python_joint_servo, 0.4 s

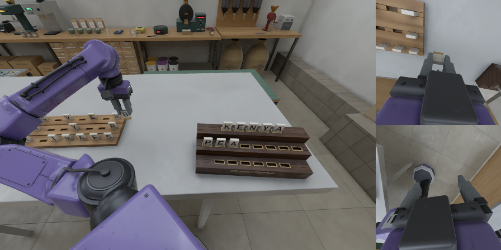R joints 166 51 29 62 7 -156 70, 431 -519 1386, 0 0 -100, -17 -99 0, 94. L joints 79 128 121 120 -23 -134 91, 232 544 1191, 0 1 -100, 72 -69 -1, 29. Torso joints 840. Base. Head 45 46. Camera 107 57 1557, 49 49 -72, 71 -71 0
right.servo_j([2.906, 0.896, 0.514, 1.083, 0.128, -2.719, 1.229])
right.gripper.move(0.094)
left.servo_j([1.373, 2.241, 2.114, 2.086, -0.408, -2.333, 1.589])
left.gripper.move(0.029)
torso.move(0.840)
base.move(0.000, 0.000, 0.000)
head.move(0.788, 0.803)

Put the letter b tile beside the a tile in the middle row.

right.servo_j([2.905, 0.895, 0.514, 1.082, 0.130, -2.720, 1.229])
left.servo_j([1.123, 1.984, 2.418, 2.131, -0.335, -2.311, 1.915])
left.gripper.move(0.014)
head.move(0.785, 0.801)
